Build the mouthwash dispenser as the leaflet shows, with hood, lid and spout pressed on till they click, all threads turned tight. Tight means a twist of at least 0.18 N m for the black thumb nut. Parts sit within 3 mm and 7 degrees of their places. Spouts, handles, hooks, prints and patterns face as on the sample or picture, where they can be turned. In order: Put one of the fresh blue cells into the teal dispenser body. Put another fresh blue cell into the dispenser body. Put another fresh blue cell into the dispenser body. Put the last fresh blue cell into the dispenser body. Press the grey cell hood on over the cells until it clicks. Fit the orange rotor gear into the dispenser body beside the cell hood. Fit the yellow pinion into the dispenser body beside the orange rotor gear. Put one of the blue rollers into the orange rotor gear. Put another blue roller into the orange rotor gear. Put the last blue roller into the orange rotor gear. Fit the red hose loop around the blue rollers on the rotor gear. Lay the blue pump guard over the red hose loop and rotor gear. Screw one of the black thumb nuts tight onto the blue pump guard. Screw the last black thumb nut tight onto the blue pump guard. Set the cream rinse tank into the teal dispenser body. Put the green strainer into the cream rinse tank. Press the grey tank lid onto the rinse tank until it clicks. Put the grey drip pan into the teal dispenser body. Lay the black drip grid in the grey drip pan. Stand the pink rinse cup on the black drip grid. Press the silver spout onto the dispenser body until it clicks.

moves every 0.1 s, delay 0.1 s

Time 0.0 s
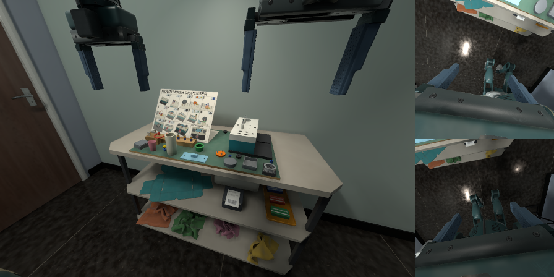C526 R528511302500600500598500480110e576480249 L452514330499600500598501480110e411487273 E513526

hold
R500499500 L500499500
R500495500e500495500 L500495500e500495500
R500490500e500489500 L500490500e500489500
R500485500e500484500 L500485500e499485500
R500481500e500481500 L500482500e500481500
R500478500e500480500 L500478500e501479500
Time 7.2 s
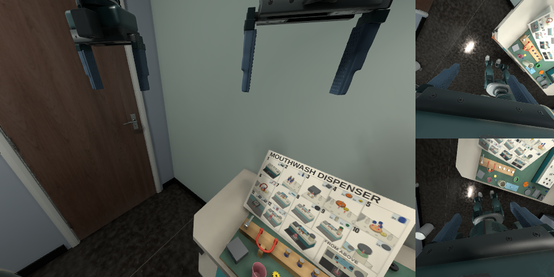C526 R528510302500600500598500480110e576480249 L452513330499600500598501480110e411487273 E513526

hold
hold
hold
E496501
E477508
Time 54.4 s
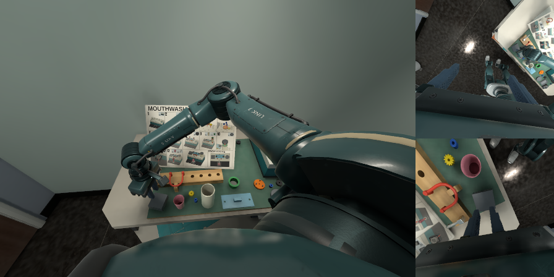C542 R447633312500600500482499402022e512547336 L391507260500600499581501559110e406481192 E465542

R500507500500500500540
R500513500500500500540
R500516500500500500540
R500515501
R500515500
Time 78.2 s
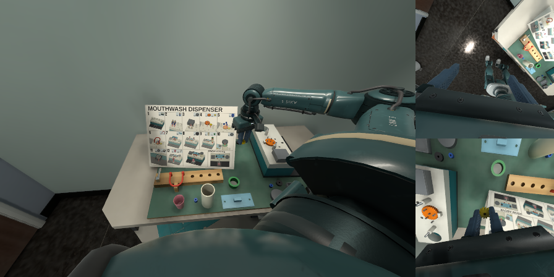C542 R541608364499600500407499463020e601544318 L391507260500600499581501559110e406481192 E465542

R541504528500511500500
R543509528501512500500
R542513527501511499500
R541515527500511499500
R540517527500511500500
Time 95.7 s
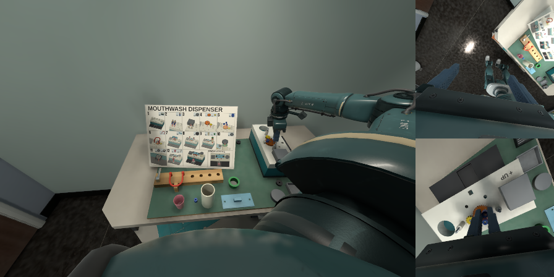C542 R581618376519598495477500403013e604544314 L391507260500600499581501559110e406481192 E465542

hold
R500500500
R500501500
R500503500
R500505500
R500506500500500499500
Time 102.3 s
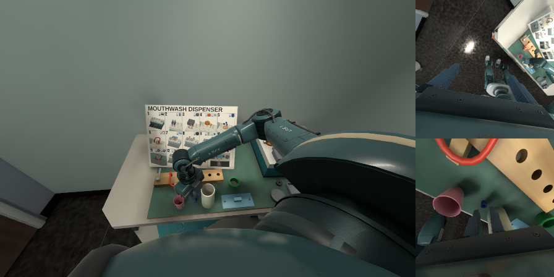C542 R487649315517598488557500582022e546570338 L391507260500600499581501559110e406481192 E465542

R500511500
R500506500
hold
hold
hold
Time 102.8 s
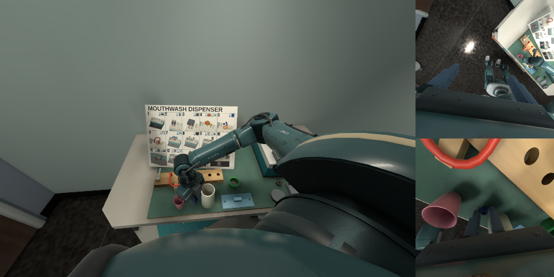C542 R487653314516598488557500582022e546572338 L391507260500600499581501559110e406481192 E465542

R500500500500500500478
hold
hold
hold
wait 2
R502494502500501500500
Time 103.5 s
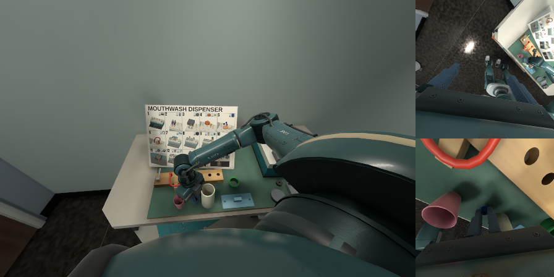C542 R487653315516598488557500582013e546572338 L391507260500600499581501559110e406481192 E465542

R504483506500502500500
R509475515500506500500
R517473525500511500500
R524473532499513500500
R526473534499514500500
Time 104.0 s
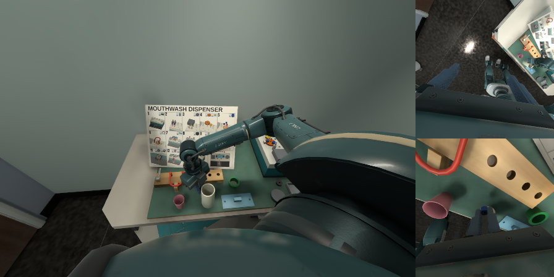C542 R494641325514598486569501573013e557564339 L391507260500600499581501559110e406481192 E465542

R527474533500515499500
R528474533500515499500
R529475532500515500500
R530475531500515500500
R530475530500516500500
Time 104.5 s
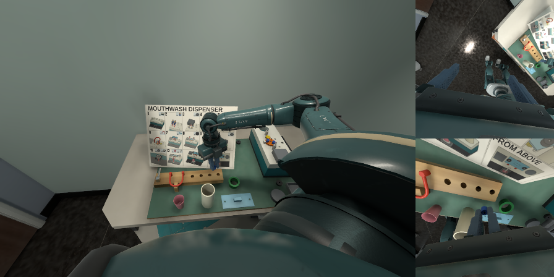C542 R509626344509598482587501550013e575555336 L391507260500600499581501559110e406481192 E465542

R532476529500516499500
R534476529500516499500
R535475528500516500500
R536477526500516500500
R537479525501516499500
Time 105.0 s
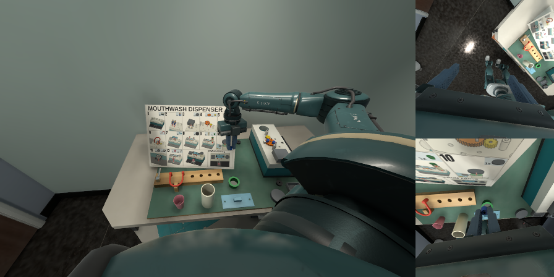C542 R526614358504598480597501524013e586550331 L391507260500600499581501559110e406481192 E465542

R539484524500516499500
R541490524500517500500
R544498523500517500500
R546504521500517500500
R544508519501517499500
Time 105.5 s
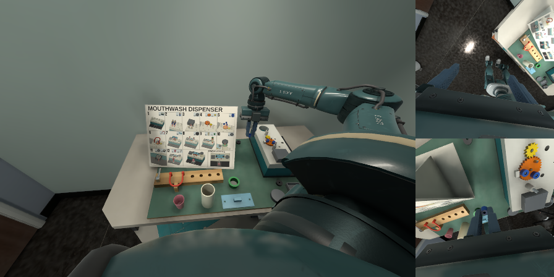C542 R551608373496598479599501488013e596546323 L391507260500600499581501559110e406481192 E465542

R545510518501517499500
R546512516500517500500
R546513514500516500500
R540514511501514499500
R528515508501510499500
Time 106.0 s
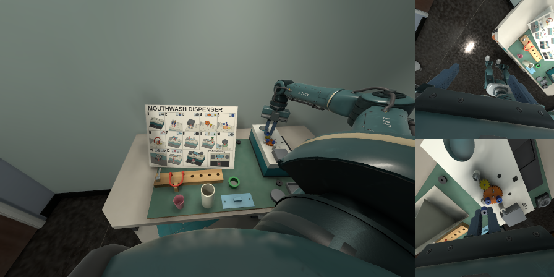C542 R575615382491598481591501458013e599547320 L391507260500600499581501559110e406481192 E465542

R516512504500505499500
R506506502500502500500
hold
hold
hold
R499502500
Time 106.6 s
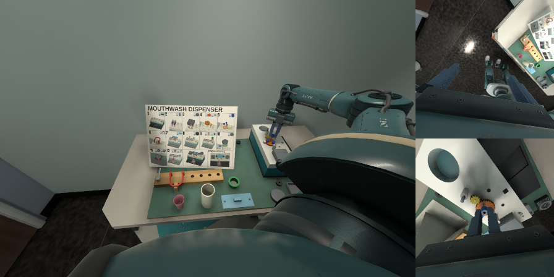C542 R580619383490598482588501453013e599547321 L391507260500600499581501559110e406481192 E465542

R499505499
R500506499
R500507500
R500509500
R500509500
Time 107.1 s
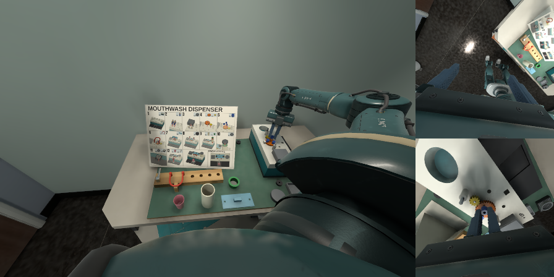C542 R579622383490598482588501453013e598548321 L391507260500600499581501559110e406481192 E465542

R500505500
hold
hold
R500500500500500500510
R500500500500500500509
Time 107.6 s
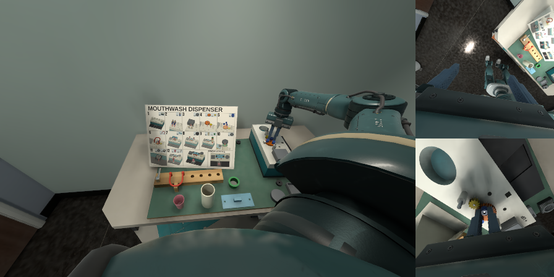C542 R580624383490598482588501453014e598549321 L391507260500600499581501559110e406481192 E465542

hold
hold
R498493500
R494481499500499500500
R483476494501497499500
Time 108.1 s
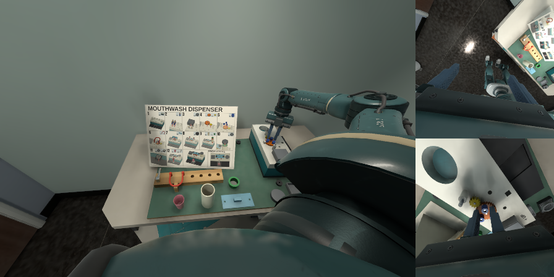C542 R578620383490598482589501454022e598548321 L391507260500600499581501559110e406481192 E465542

R466480488502495499500
R454486485502494499500
R451489485502494499500
R450491485502493499500e496498506
R450493484502493499500e492499509
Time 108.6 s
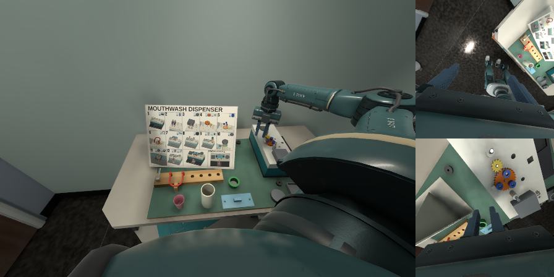C542 R555612374494599485593500465022e599546320 L392507260500600499581501559110e406481192 E465542

R449496484502493500500e488501513
R449501483502493500500e485502514
R449503484502493500500
R449505484502492500500
R450507484502493500500
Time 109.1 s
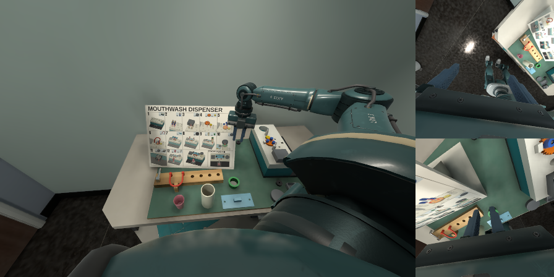C542 R527612365497599489598500478022e590548328 L391507260500600499581501559110e406481192 E465542

R449507484502493500500
R449507484502493500500
R449508484502493500500
R450509484503493500500e461506517
R450510484503492500500e460504515
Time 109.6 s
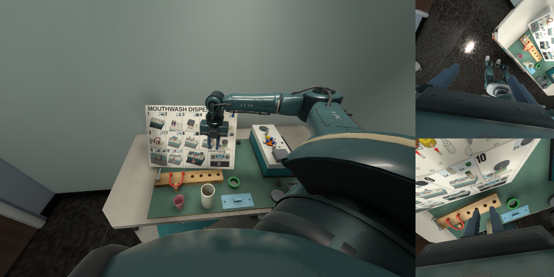C542 R501616356499600493599500490022e576551336 L391507260500600499581501559110e406481192 E465542

R450509485502493500500
R450510484502493500500
R450511484503493500500
R450511484503493500500
R456513486502494501500
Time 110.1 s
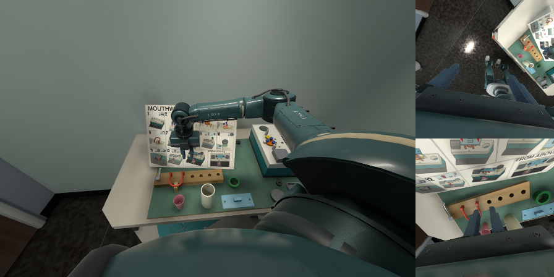C542 R471622346500600498600500505022e545556342 L391507260500600499581501559110e406481192 E465542

R467515490502495501500
R480513494
hold
R499501500
hold
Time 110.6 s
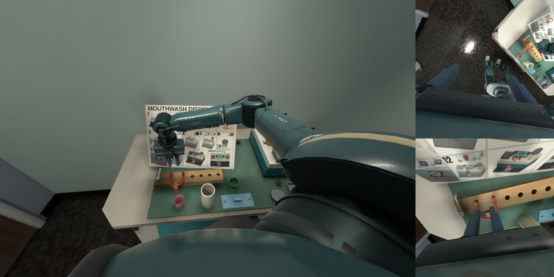C542 R461627342500600500600500509022e536559341 L391507260500600499581501559110e406481192 E465542

R500500500500499500500
hold
hold
R500505500500500500540
R500511500500500500540
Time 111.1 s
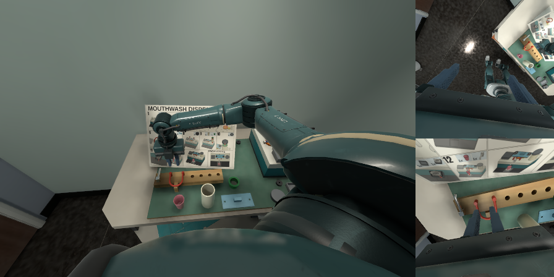C542 R461628342500600500599500510027e536559341 L391507260500600499581501559110e406481192 E465542

R500513500500500500540
R500513500500500500540
R500513500500500500533
R500513500
R500513500
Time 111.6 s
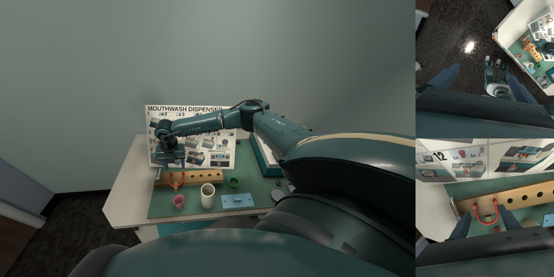C542 R461635342500600500599500510072e535563340 L391507260500600499581501559110e406481192 E465542

R501513500
R500512501
R500512501
R500513500
R500513499
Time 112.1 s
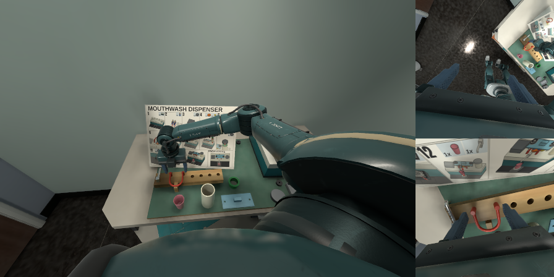C542 R461642343500600500599500510078e534566339 L391507260500600499581501559110e406481192 E465542

R500512500
R500511500
R500507500
hold
hold
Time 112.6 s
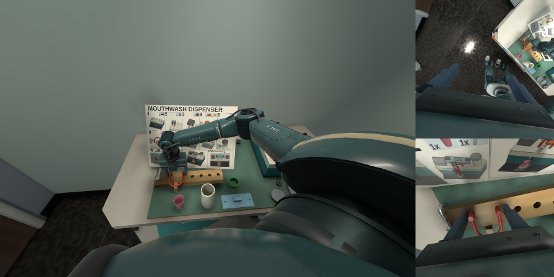C542 R461647343500600500599500510078e533568338 L391507260500600499581501559110e406481192 E465542

hold
R500499500500500500460
R500500500500500500460
R500500500500500500460
R500500500500500500490
R500495500500500500490
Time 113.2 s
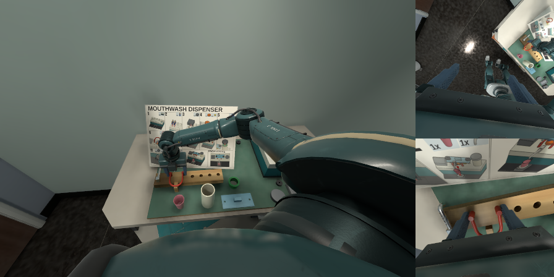C542 R461647342500600500599500510070e533568338 L391507260500600499581501559110e406481192 E465542

R500485500500500500490
R500477500
R500473500
R500478500
R500490500
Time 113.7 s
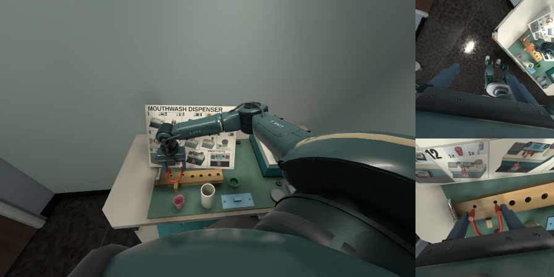C542 R461636343500600500599500510069e534564340 L391507260500600499581501559110e406481192 E465542

hold
hold
hold
B499498495
B497492482
B493483465
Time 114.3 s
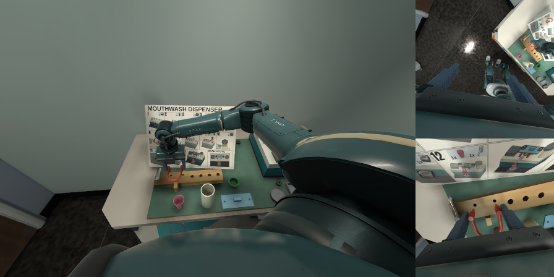C542 R461635343500600500599500510069e537563340 L391507260500600499581501559110e407481194 E465542

B490476451
B489473442
B489473441
B490476448
B493482460
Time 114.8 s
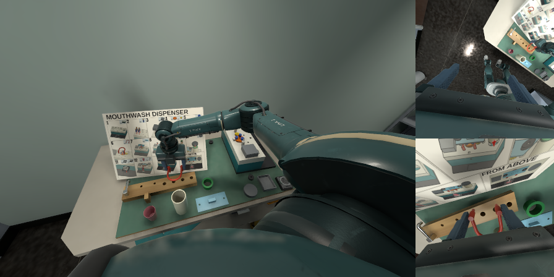C542 R461635342500600500599500510069e538563339 L391507260500600499581501559110e407480194 E465542

B496490477
hold
hold
hold
hold
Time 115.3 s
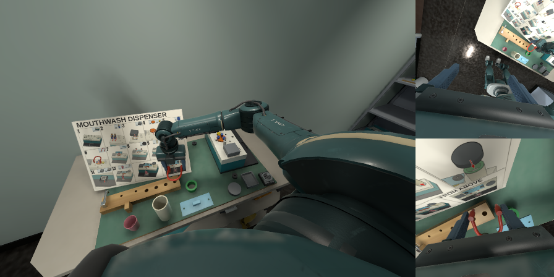C542 R461635342500600500599500510069e535563340 L391507260500600499581501559110e406481192 E465542

hold
hold
hold
hold
hold
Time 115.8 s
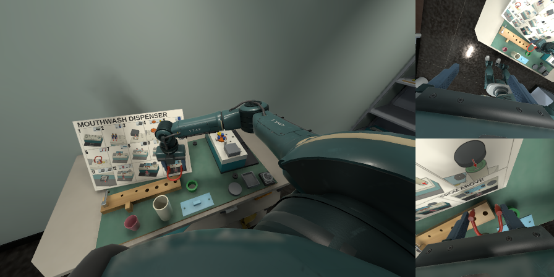C542 R461635343500600500599500510069e535563340 L391507260500600499581501559110e406481192 E465542

R505489504500503500500
R511478508500507500500
R519474513500512500500
R526473518500516500500
R529473520500517500500
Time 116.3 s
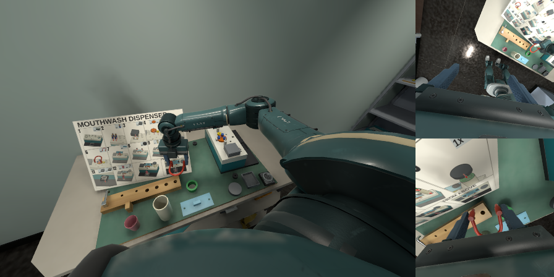C542 R467626347500600500600500497069e544558342 L391507260500600499581501559110e406481192 E465542

R530473520500518500500
R530475520499518499500
R529476520499518500500
R529482521500518500500
R529487520500517500500
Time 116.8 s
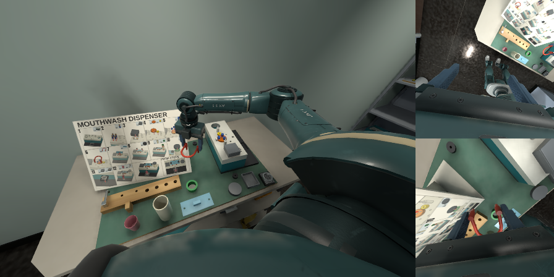C542 R484612359499600499593500463069e559552341 L391507260500600499581501559110e406481192 E465542

R529489520500517499500
R529489521500518499500
R530490521500518500500
R529490520500518500500
R529491520501518500500
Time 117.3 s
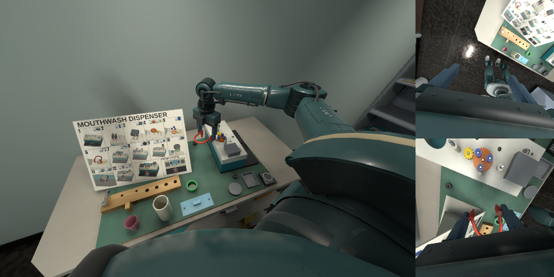C542 R498606369499600499577500437069e568549339 L391507260500600499581501559110e406481192 E465542

R529492520501517500500
R530495521500517500500
R529499521500518500500
R529504520500518499500
R528508519500517499500
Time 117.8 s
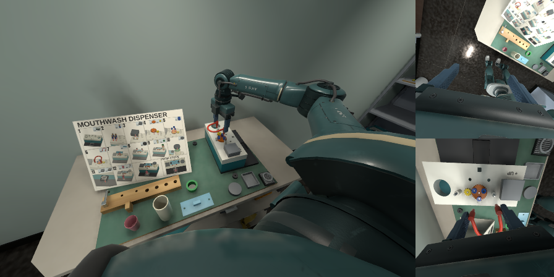C542 R516603382499600500548500412069e576548336 L391507260500600499581501559110e406481192 E465542

R524519516500514500500
R517531511501509500500e502506499
R509534506501505500500e499507500
R502530502e497508501
R499518500500500500500e497505501
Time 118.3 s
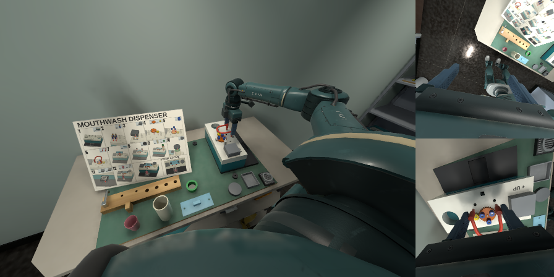C542 R525617389499600500530500405069e577552335 L392507260500600499581501559110e406481192 E465542

hold
hold
hold
R501503500
R501505500499500501500
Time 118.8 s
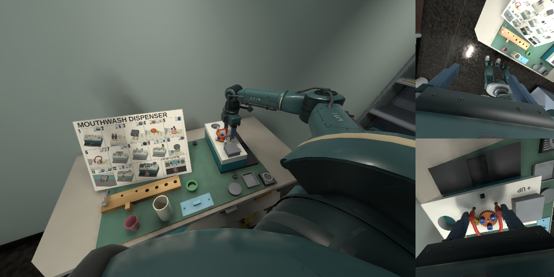C542 R525620389500600500530500405069e577552335 L391507260500600499581501559110e406481192 E465542

R500507499
R500507499
R500504500
hold
hold
R500508500
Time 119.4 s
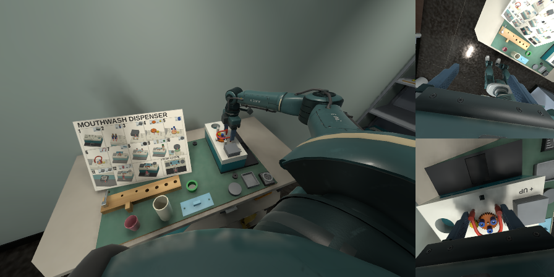C542 R525623389499600499530500405069e577553335 L391507260500600499581501559110e406481192 E465542

R500515500
R501518500500500500500
R501519499
R500518499
hold
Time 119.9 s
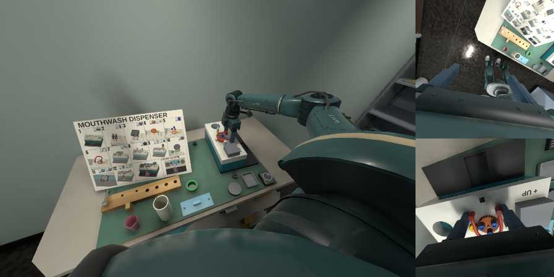C542 R525626390498600500530500405070e576555336 L391507260500600499581501559110e406481193 E465542

hold
R499523499
R499528499
R500529499
hold
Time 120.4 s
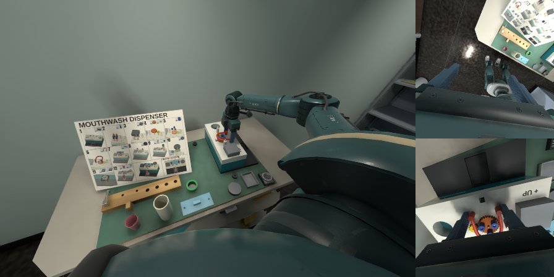C542 R525627391498600501530501405070e576555337 L391507261500600500581500559110e406481194 E465542

R500527499
hold
R500525499
R500517499
R500509499
R499504499
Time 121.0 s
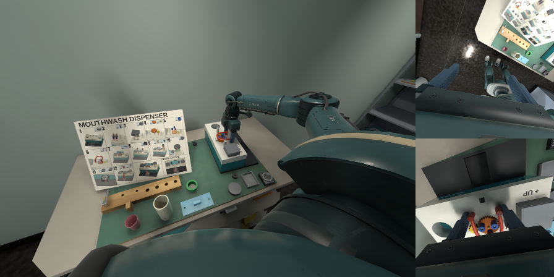C542 R525627390498600500530501405070e576555336 L391507260500600499581501559110e406481193 E465542

R499501499
R499500499
hold
hold
R499500499499499499510
R499500499499499499508
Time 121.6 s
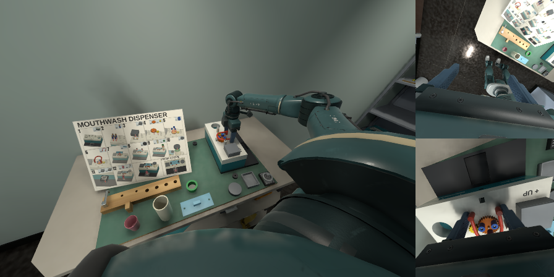C542 R525627389498600500530501405070e576554335 L391507260500600499581501559110e406481192 E465542

R500500500
R500500500500500500500
R500493500
R500481500
R497471495
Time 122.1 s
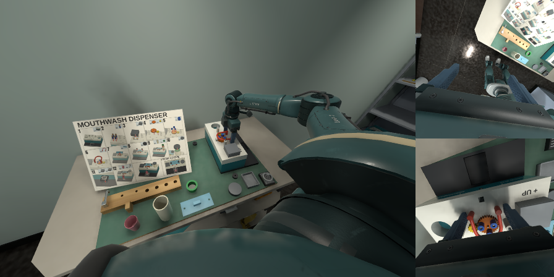C542 R525624389499600500531500405079e577553335 L391507260500600499581501559110e406481192 E465542

R492466485
R486470473
R481481462
R478492457499499500500
R477499456
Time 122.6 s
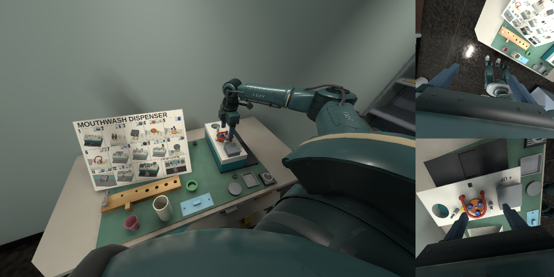C542 R520610377499600500531500405078e581550333 L391507260500600499581501559110e406481192 E465542

R477505455500499500500e500500500
R477511456500499500500e497500502
R477514457499499500500
R478516457499499500500
R478517457500499500500
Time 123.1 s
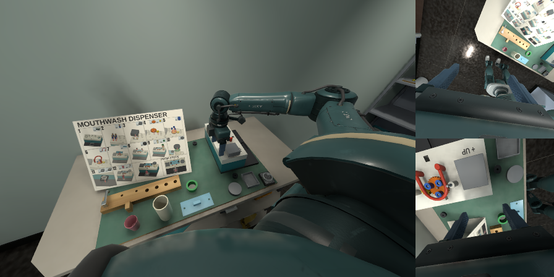C542 R506614350499600500533500406078e579551334 L391507260500600499581501559110e406481192 E465542

R478517458500499500500
R479518459500499500500
R478519458
R478519458500499500500
R479520459500498500500
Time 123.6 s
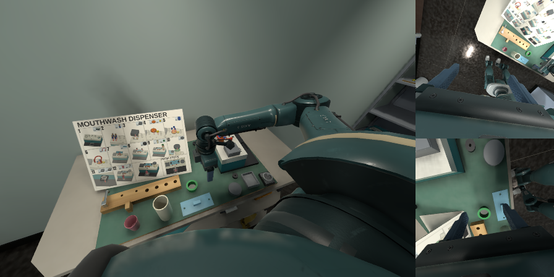C542 R494624326500600500534501406078e567559338 L391507260500600499581501559110e406481192 E465542

R482521464e471516504
R487521474
R492515486
R497507494
hold
